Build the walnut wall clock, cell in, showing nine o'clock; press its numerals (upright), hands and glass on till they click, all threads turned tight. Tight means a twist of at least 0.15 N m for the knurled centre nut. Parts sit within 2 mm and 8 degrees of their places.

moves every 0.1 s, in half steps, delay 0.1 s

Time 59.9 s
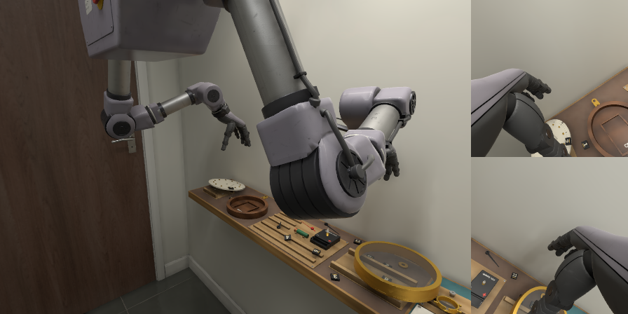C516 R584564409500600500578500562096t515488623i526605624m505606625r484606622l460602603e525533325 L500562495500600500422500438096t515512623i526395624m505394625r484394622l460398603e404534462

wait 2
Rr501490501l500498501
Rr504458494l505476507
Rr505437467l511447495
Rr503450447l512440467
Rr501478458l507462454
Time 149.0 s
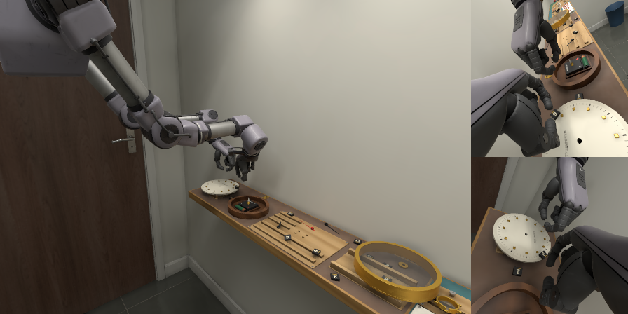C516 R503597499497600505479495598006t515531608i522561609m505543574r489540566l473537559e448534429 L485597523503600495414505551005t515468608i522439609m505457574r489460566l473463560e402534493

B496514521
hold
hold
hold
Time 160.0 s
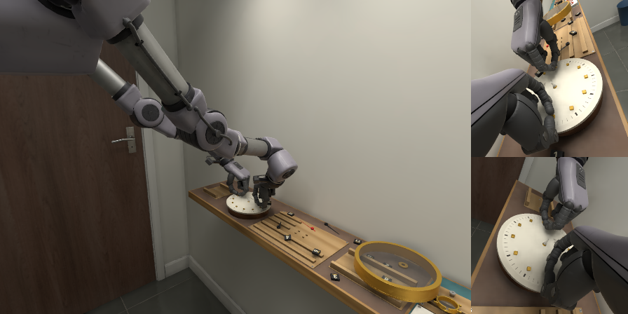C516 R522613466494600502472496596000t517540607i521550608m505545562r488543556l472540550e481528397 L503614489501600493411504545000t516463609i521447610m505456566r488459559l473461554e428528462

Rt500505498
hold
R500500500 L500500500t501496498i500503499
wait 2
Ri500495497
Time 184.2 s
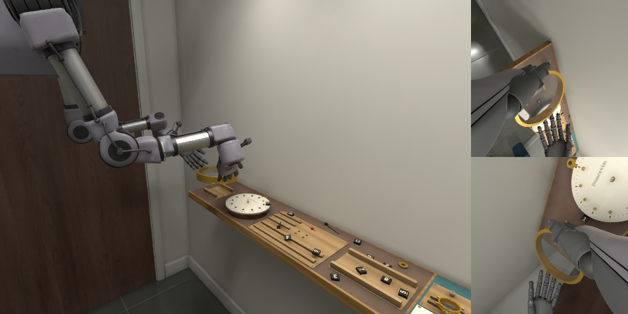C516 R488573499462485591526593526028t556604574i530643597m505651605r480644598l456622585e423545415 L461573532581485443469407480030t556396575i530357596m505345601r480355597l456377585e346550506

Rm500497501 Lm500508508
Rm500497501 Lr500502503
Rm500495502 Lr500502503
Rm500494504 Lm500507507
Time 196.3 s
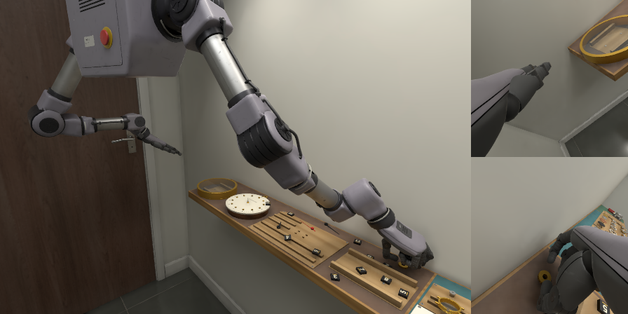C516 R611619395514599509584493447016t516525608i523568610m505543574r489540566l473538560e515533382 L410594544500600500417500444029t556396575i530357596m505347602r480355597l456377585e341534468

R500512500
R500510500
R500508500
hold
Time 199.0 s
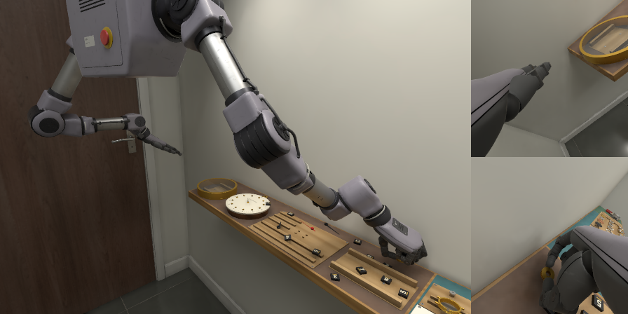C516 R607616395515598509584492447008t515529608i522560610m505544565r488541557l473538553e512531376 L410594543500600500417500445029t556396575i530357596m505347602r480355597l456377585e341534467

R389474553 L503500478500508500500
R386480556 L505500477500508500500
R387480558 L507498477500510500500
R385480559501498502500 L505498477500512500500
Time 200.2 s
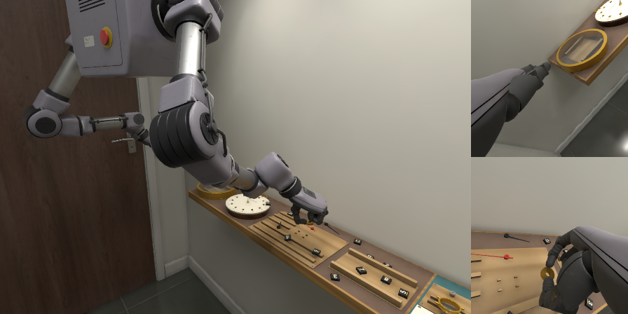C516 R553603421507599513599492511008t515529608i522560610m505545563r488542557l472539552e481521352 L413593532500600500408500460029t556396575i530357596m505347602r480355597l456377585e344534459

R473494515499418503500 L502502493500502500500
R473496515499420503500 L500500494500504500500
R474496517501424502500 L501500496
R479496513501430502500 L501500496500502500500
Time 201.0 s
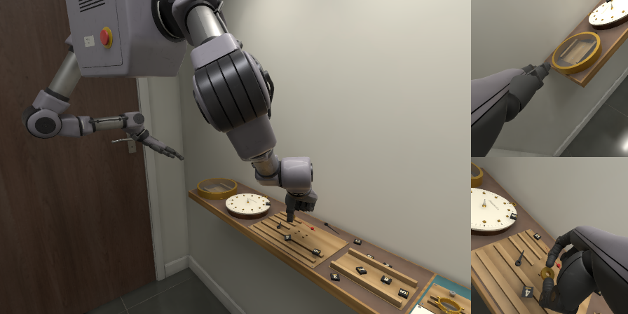C516 R542602426492599511545494589008t515529608i522560610m505545563r488542557l472539552e500507345 L414594530500600500407500463029t556396575i530357596m505347602r480355597l456377585e345534458

R479494513499432503500 L503500495500502500500
R477494514499430503500 L503500495500502500500
R474492517499424504500 L501500496500502500500
R470492518499420504500 L500500494500502500500
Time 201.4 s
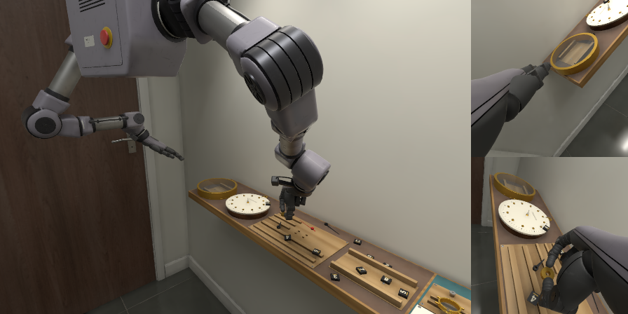C516 R536601429487599504493495600008t515529608i522560610m505545563r488543556l472540551e519500351 L414594529500600500406500465029t556396575i530357596m505347602r480355597l456377585e345534457

R469492521501418504500 L500500494500504500500
R468494519501420504500 L502500493
R464494520499420504500 L502498493
R464494520497422503500 L502500493499502498500
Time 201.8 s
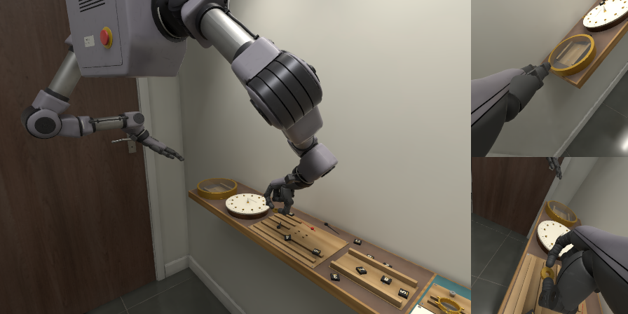C516 R529599433485599497439493579008t515529608i522560610m505545563r488543556l472540551e516515359 L414594527500600500406500467029t556396575i530357596m505347602r480355597l456377585e346534455

R466496519497432503500 L500500494
R468496519499444503500 L500500494500502500500
R473496515499458503500 L502500493
R484496509498474501500
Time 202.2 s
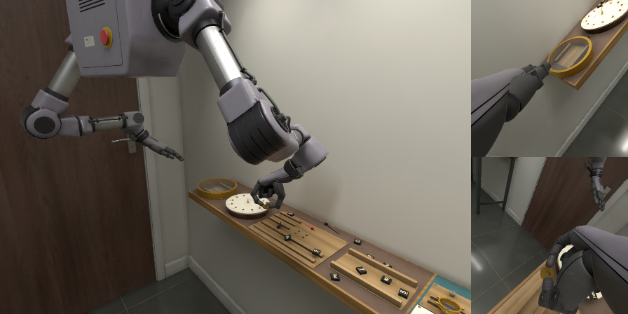C516 R522598436486599491411492545008t515529608i522560610m505545563r488543556l472540551e508530371 L414593526500600500405500468029t556396575i530357596m505347602r480355597l456377585e347534454

R494498506498488501500
R498500501498496501500
hold
hold
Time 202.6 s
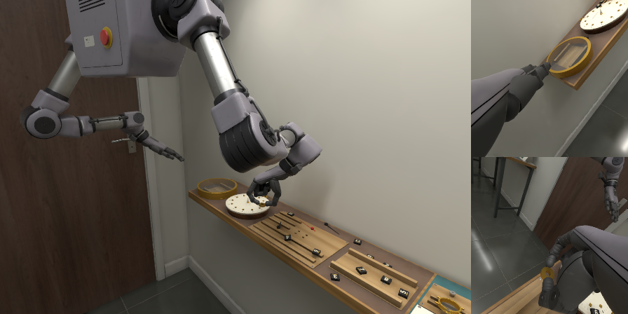C516 R520597437487598489407492537008t515529608i522560610m505545563r488543556l472540551e506533374 L415594526500600500405500468029t556396575i530357596m505347602r480355597l456377585e347534454

hold
B500501500
B499508500
B497520500
R497502503 B495536500
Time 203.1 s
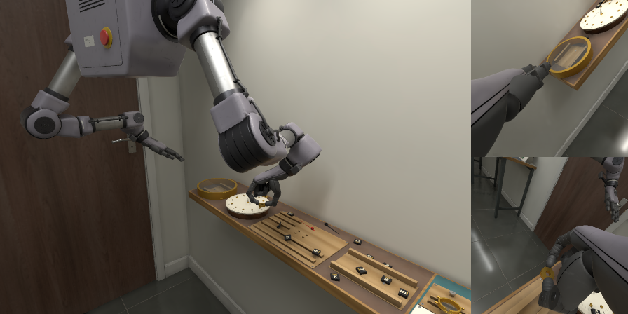C516 R519597438487598488407492537008t515529608i522560610m505545563r488543556l472540551e503533375 L414594526500600500405500468029t556396575i530357596m505347602r480355597l456377585e344534455

L494498502 B494549500
B493557500
B493558499
B494555499
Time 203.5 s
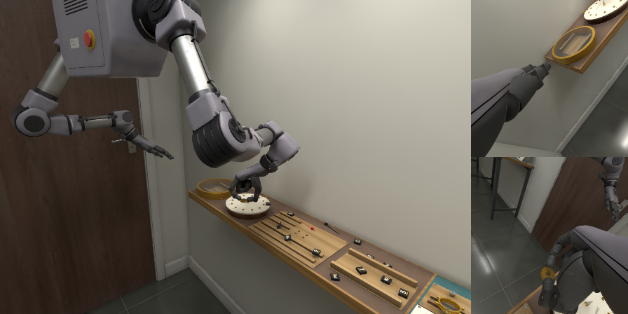C516 R503598447486598488407491537008t515529608i522560610m505545563r488543556l472540551e489533384 L398593535500600500405500468029t556396575i530357596m505347602r480355597l456377585e330534463

B495548500
B496535500
B497520500
hold
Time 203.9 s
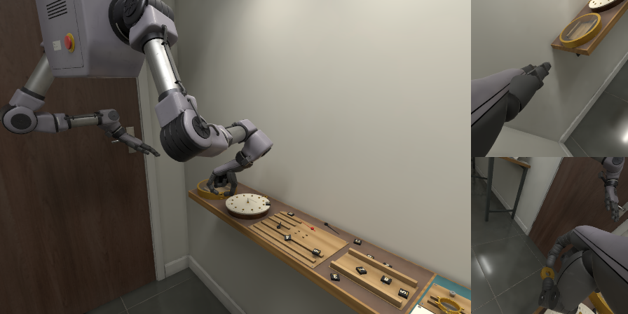C516 R484598458486598488407491537008t515529608i522560610m505545563r488543556l472540551e470533394 L379593546500600500405500468029t556396575i530357596m505347602r480355597l456377585e311533474

hold
hold
hold
R498500501
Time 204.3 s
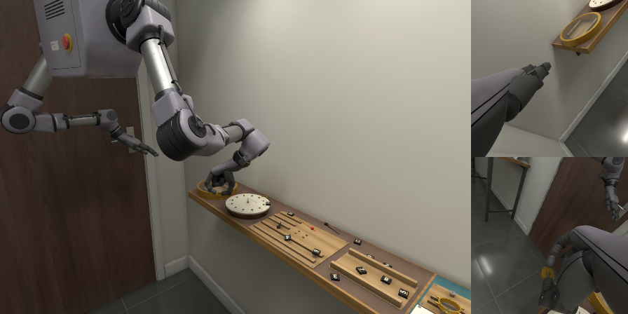C516 R485598457487598488407492537008t515529608i522560610m505545563r488543556l472540551e470533394 L379594546500600500405500468029t556396575i530357596m505347602r480355597l456377585e311533474

hold
hold
R518504515
R540510531
R568516553
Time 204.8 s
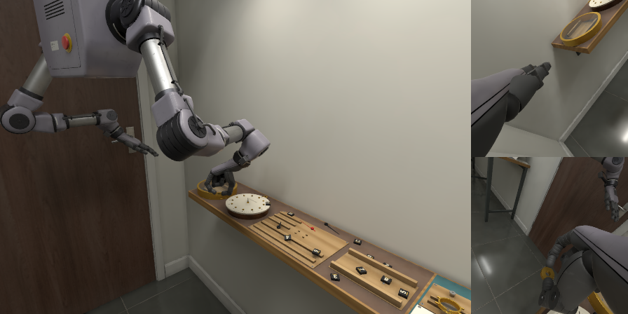C516 R486598458486598488407492537008t515529608i522560610m505545563r488543556l472540551e470534396 L379594546500600500405500468029t556396575i530357596m505347602r480355597l456377585e311534474

R587522566
R588526570
R580530564
R559532546
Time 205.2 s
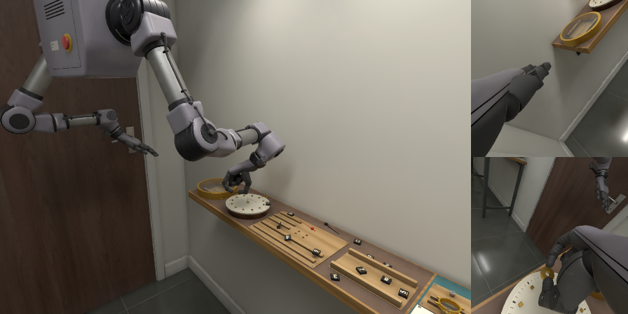C516 R501602471486598489408491537008t515529608i522560610m505545563r488543556l472540551e476540417 L379594546500600500405500468029t556396575i530357596m505347602r480355597l456377585e311534474

R537530528
R516520511
hold
hold
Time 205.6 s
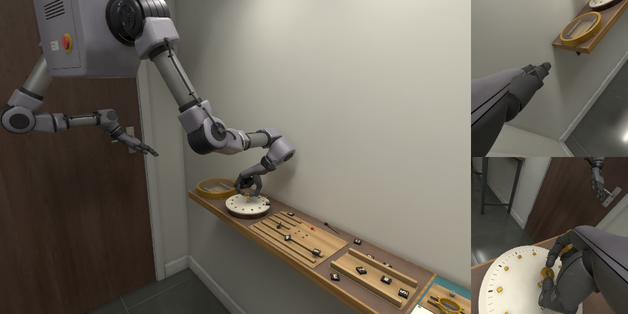C516 R510608478486598488407491537008t515529608i522560610m505545563r488543556l472540551e480540432 L379594546500600500405500468029t556396575i530357596m505347602r480355597l456377585e311534474

hold
R503500501
R504500501499500498500
R504502501
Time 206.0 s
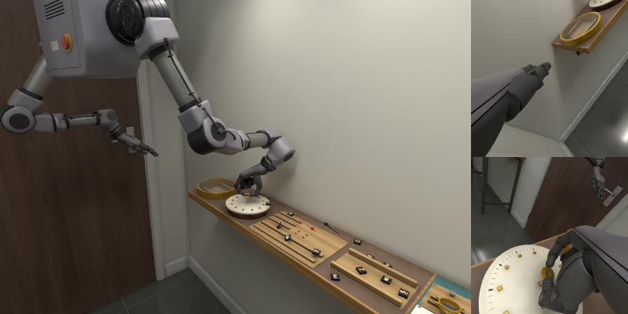C516 R510608478486598488407492537008t515529608i522560610m505545563r488543556l472540551e480540432 L379594546500600500405500468029t556396575i530357596m505347602r480355597l456377585e311534474

R502506499499500498500
R500510500
R500510500
R500508500
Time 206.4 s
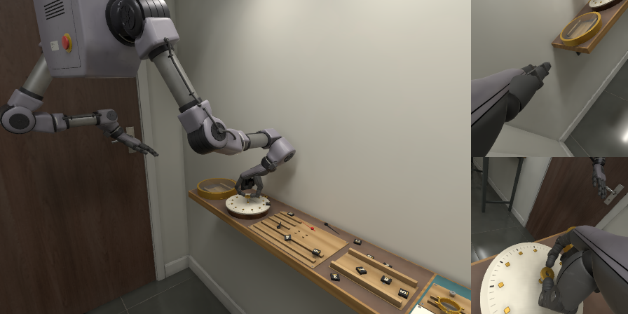C516 R511609478488598488407493537008t515529608i522560610m505545563r488543556l472540551e480541432 L379594546500600500405500468029t556396575i530357596m505347602r480355597l456377585e311534474

R502508499
R500508500
R500508500
R500506500
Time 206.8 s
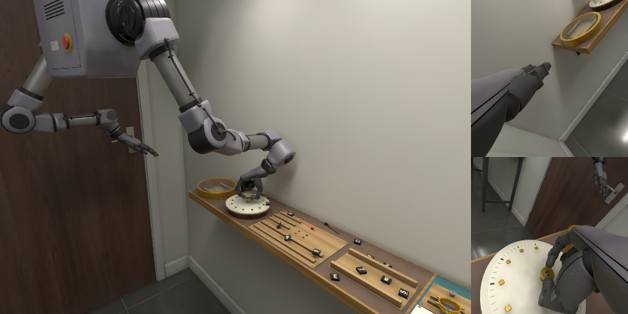C516 R511611478488598488407493537008t515529608i522560610m505545563r488543556l472540551e480541434 L379594546500600500405500468029t556396575i530357596m505347602r480355597l456377585e311534474

R500506500
R500506500
R500508500
R500506500
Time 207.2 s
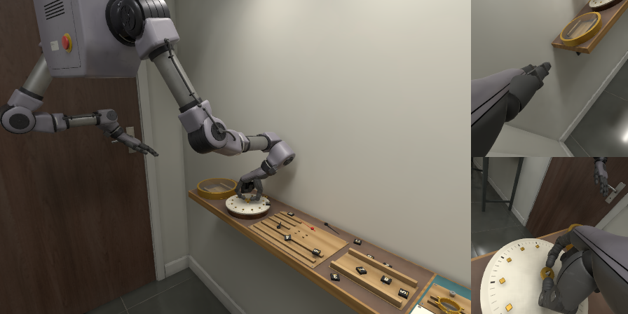C516 R511613478488598488407493537008t515529608i522560610m505545563r488543556l472540551e480541435 L379594546500600500405500468029t556396575i530357596m505347602r480355597l456377585e311534474

R500506500t502507498
R500498500
hold
hold
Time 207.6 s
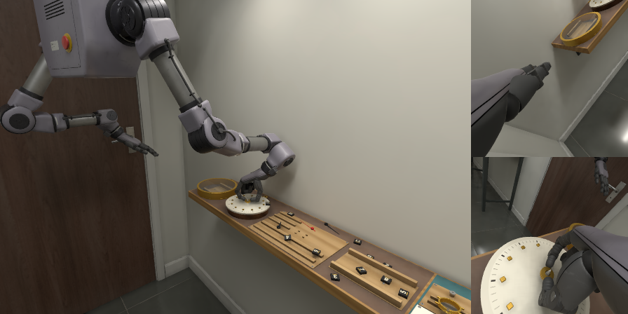C516 R511613478488598488407493537008t516530608i522560610m505545563r488543556l472540551e480541435 L379594546500600500405500468029t556396575i530357596m505347602r480355597l456377585e311534474

hold
hold
hold
R500490500
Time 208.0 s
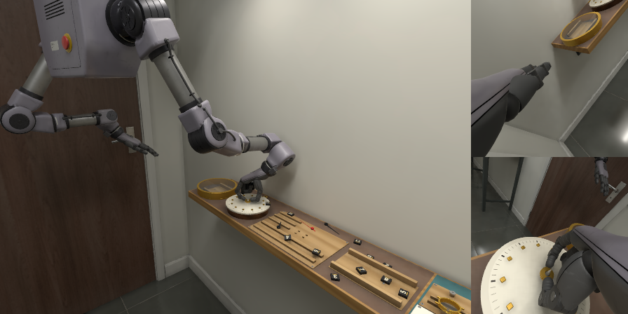C516 R511613477488598488407493537008t516530608i522560610m505545563r488543556l472540551e480541435 L379594546500600500405500468029t556396575i530357596m505347602r480355597l456377585e311534474

R500480500
R500476500
R500480500
R500486500
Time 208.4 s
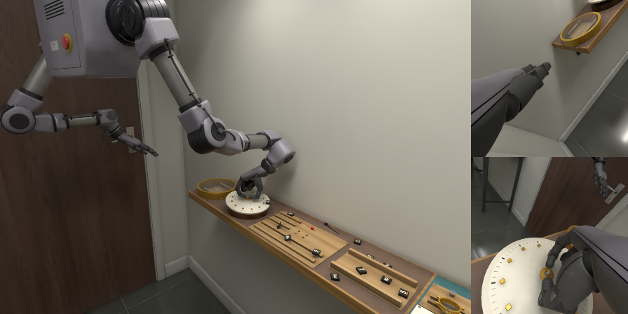C516 R511610478488599488407493537008t516529609i522560610m505545563r488543556l472540551e480541433 L379594546500600500405500468029t556396575i530357596m505347602r480355597l456377585e311534474

R500494500
hold
hold
hold
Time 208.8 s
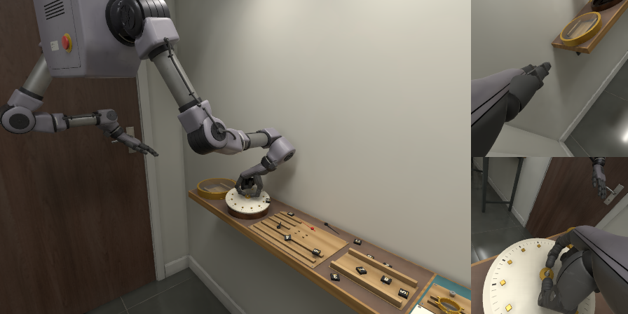C516 R511608477488598488407493537008t516529609i522560610m505545563r488543556l472540551e480541432 L379594546500600500405500468029t556396575i530357596m505347602r480355597l456377585e311534474

hold
R502500499500498500500
R502504499500496500500
R502506499500496500500
R501506497
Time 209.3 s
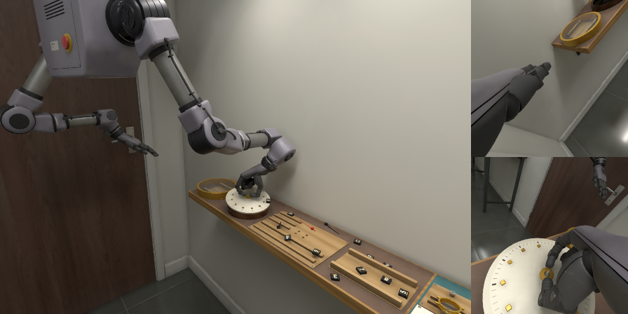C516 R511609478488599488407493535008t516529609i522560610m505545563r488543556l472540551e480541433 L379594546500600500405500468029t556396575i530357596m505347602r480355597l456377585e311534474

R501504496
R501504496
R501506496
R501506497
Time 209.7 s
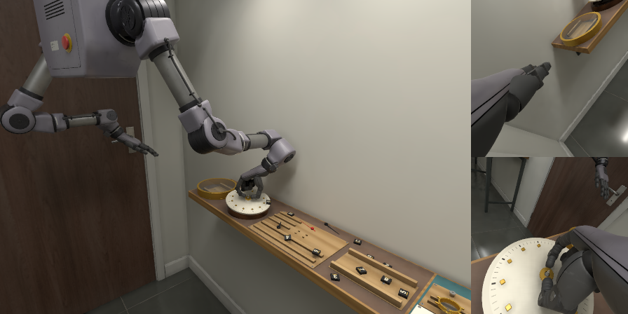C516 R511610477488598488407493535008t516529609i522560610m505545563r488543556l472540551e480541433 L379594546500600500405500468029t556396575i530357596m505347602r480355597l456377585e311534474

R500506500
R499506503
R499506504
R499506504
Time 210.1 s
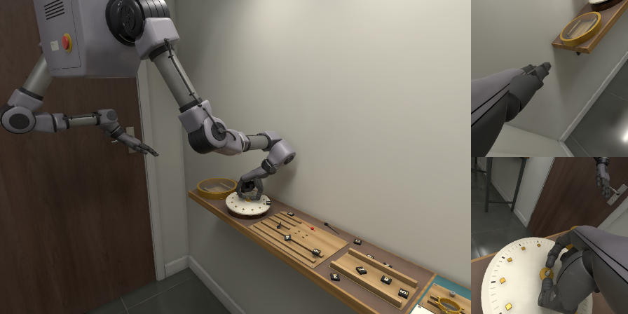C516 R511611477488598488407493535008t516529609i522560610m505545563r488543556l472540551e480541434 L379594546500600500405500468029t556396575i530357596m505347602r480355597l456377585e311534474

R501506504
R501504504
R501502502
R501504502
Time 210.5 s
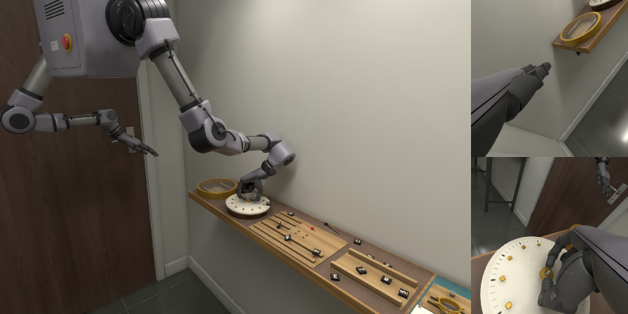C516 R511613478488598488407493535008t516529609i522560610m505545563r488543556l472540551e480541435 L379594546500600500405500468029t556396575i530357596m505347602r480355597l456377585e311534474

hold
R500502500
hold
hold
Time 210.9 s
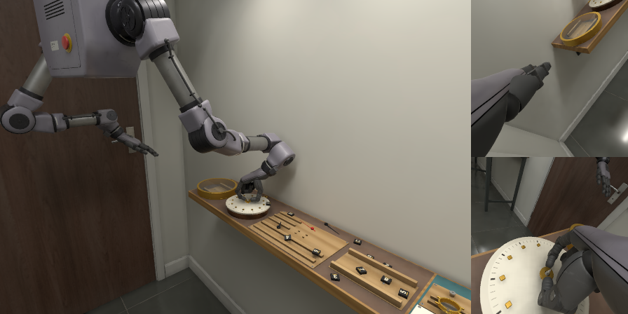C516 R511613478488599488407493535008t516530608i522560611m505545563r488543556l472540551e480541436 L379594546500600500405500468029t556396575i530357596m505347602r480355597l456377585e311534474

Rt500505499i499494497
Rt500501500i500498499
Rt500499500i500501500
hold
Rt500498500i500502500
Rt500498500i500502500m500500501
Rt500495500i501506499m500499505r500498505l500499504
Rm500498507r500499505l501497505
Rt499498500m500499507r500499505l501498506
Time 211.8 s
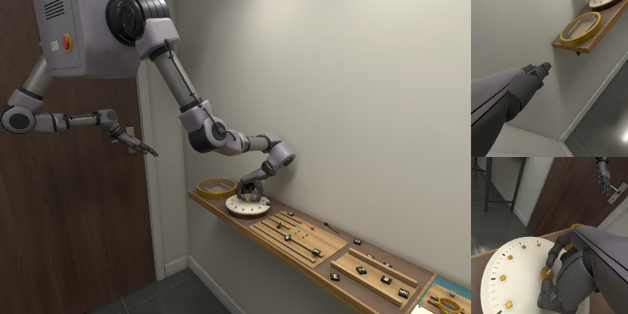C516 R511613478488598488407493535014t516526608i523565610m505544566r488542558l472539553e480541436 L379594546500600500405500468029t556396575i530357596m505347602r480355597l456377585e311534474

Rm500500506r500499505l500499505
R500500500501500497500r500499505
R497502499508500491500r500499504l500500502
R497506499515502487500m500500501
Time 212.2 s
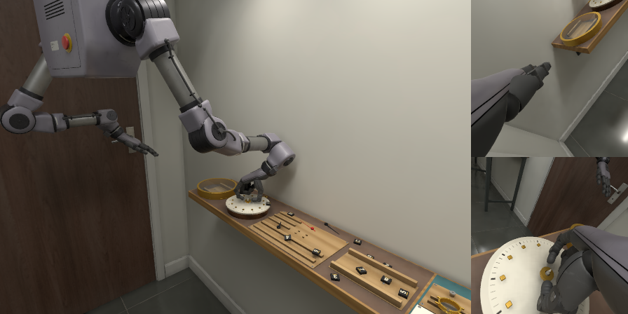C516 R511613478489599488406494535015t515525608i523567610m505543573r489541565l473538559e479541434 L379594546500600500405500468029t556396575i530357596m505347602r480355597l456377585e311534474

R497508497518504484500
R497508499516504484500
R497504499510502491500
hold
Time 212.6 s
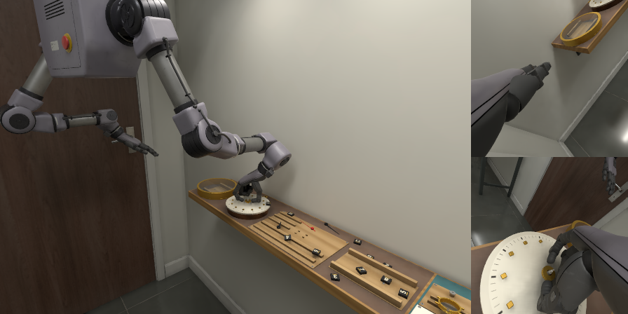C516 R511615478500600499407500536016t515525608i523567610m505543574r489540566l473538559e476542425 L379594546500600500405500468029t556396575i530357596m505347602r480355597l456377585e311534474

hold
hold
R500500500t500502500i500498500
R503500501t500505500i499495500
hold
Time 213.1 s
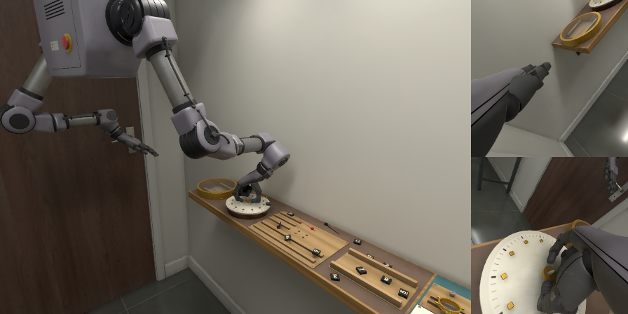C516 R511615478500600500407500536014t515526608i523566610m505543574r489540566l473538559e476542425 L379594546500600500405500468029t556396575i530357596m505347602r480355597l456377585e311534474

Ri499495500
Rt500497500i499495500
Rt500499499i500499499
Rt501502499i500497498m500500498r500500498l500500499
Rt501504499m500500497r500500497l500500497
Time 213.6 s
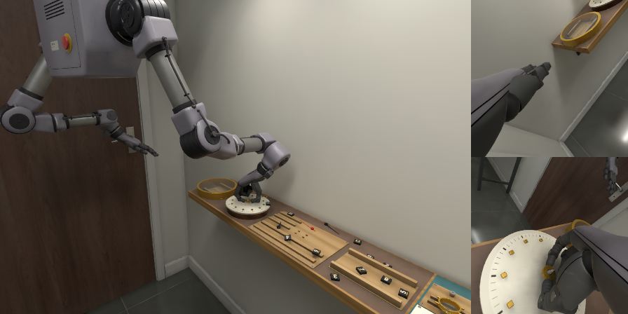C516 R511615478500600500407500536010t515527608i522561610m505543574r489540566l473538559e476542426 L379594546500600500405500468029t556396575i530357596m505347602r480355597l456377585e311534474

Rt501504499i500496498m500500497
Rt500504499i499495499m500500497r500500497
R500500500500508500500m500500497r500500497l500500498
R503502501500542500500t500504499m500500497l500500498
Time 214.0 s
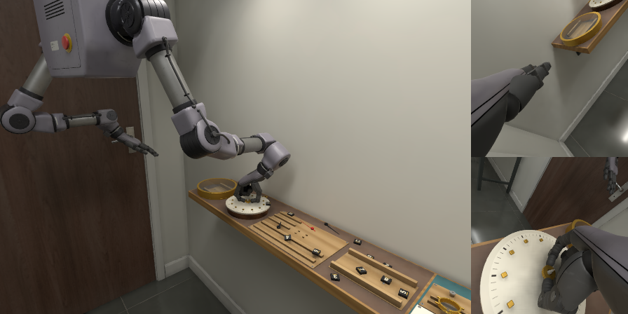C516 R511615478500600500407500537009t515528608i522560610m505543570r489540562l473538556e476542425 L379594546500600500405500468029t556396575i530357596m505347602r480355597l456377585e311534474

R504502499500580500500i500496498m500500497r500500497l500500498
R503502497500598500500m500500497l500501498
R504504499502606499500
R504502499502606499500m500501498r500501499
